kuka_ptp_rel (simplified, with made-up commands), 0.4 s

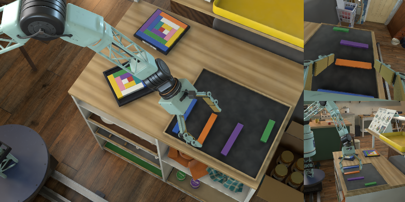R joints 57 62 87 77 -21 -51, 516 -958 819, 1 -66 -75, -100 -1 0, 161. Torso joints 151. Base. Camera -67 -1173 2293, 35 29 -89, 51 -86 -8

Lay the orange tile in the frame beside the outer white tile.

PTP_REL {A1 0.00, A2 0.52, A3 -0.40, A4 -0.26, A5 -0.02, A6 0.28}
